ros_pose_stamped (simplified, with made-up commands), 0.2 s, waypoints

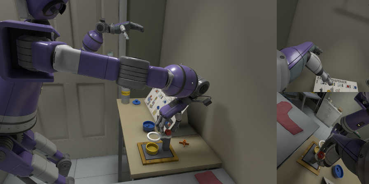R 494 -367 113, 0 1 -100, -98 19 0, 37, tips 15 21 125, 24 73 126, 6 73 126, -10 40 66. L 563 139 452, 37 -83 -42, -85 -11 -52, 96, tips 15 12 123, 21 -106 124, 4 -106 125, -13 -107 122. Base. Camera 102 -815 532, 43 81 -40, 89 -45 6
right_pose: {position: {x: 0.4937, y: -0.3669, z: 0.1130}, orientation: {x: -0.636, y: 0.772, z: 0.002, w: 0.005}}
right_gripper: {position: 0.0366}
right_thumb: {thumb_x: 0.0149, thumb_y: 0.0210, thumb_z: 0.1246}
right_index: {index_x: 0.0236, index_y: 0.0725, index_z: 0.1256}
right_middle: {middle_x: 0.0060, middle_y: 0.0728, middle_z: 0.1256}
right_ring: {ring_x: -0.0099, ring_y: 0.0400, ring_z: 0.0658}
left_pose: {position: {x: 0.5631, y: 0.1394, z: 0.4516}, orientation: {x: 0.535, y: -0.650, z: 0.521, w: 0.146}}
left_gripper: {position: 0.0960}
left_thumb: {thumb_x: 0.0150, thumb_y: 0.0120, thumb_z: 0.1231}
left_index: {index_x: 0.0211, index_y: -0.1056, index_z: 0.1242}
left_middle: {middle_x: 0.0040, middle_y: -0.1062, middle_z: 0.1253}
left_ring: {ring_x: -0.0126, ring_y: -0.1069, ring_z: 0.1215}
base: {forward: 0.0000, left: 0.0000, turn_left: 0.000}

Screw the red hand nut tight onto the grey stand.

right_pose: {position: {x: 0.4944, y: -0.3677, z: 0.1130}, orientation: {x: -0.809, y: 0.588, z: -0.002, w: 0.001}}
right_gripper: {position: 0.0369}
right_thumb: {thumb_x: 0.0155, thumb_y: 0.0212, thumb_z: 0.1246}
right_ring: {ring_x: -0.0099, ring_y: 0.0406, ring_z: 0.0661}
left_pose: {position: {x: 0.5630, y: 0.1394, z: 0.4518}, orientation: {x: 0.534, y: -0.650, z: 0.522, w: 0.145}}
base: {forward: 0.0000, left: -0.0001, turn_left: 0.000}
